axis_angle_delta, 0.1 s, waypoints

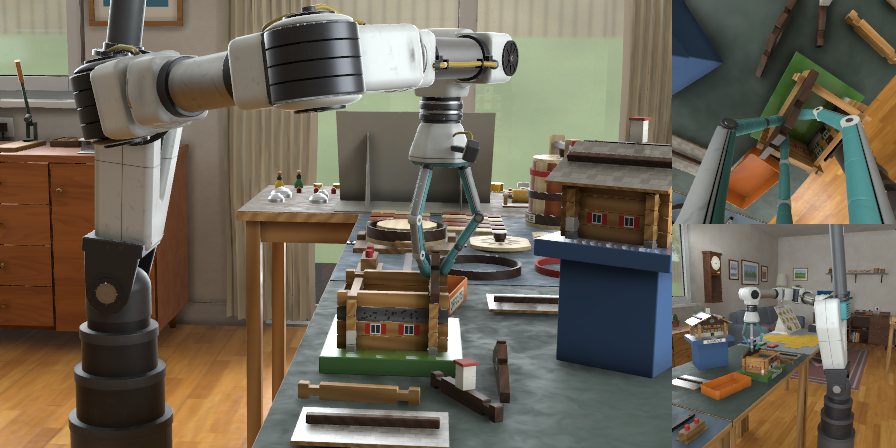R 494 -140 126, 0 0 -100, -100 3 0, 26, tips 0 -7 199, 22 14 199, -22 14 199. Base. Camera 432 -1606 425, -5 99 -16, 100 6 1

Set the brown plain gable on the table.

position: 0.0 0.0 1.6; rotation: -0.02 0.54 -0.84 0.6; gripper: 1.1; thumb: 0.0 0.8 -0.3; index: -0.1 -0.6 -0.1; middle: 0.3 -0.6 -0.1
base: 0.0 0.1 0.0
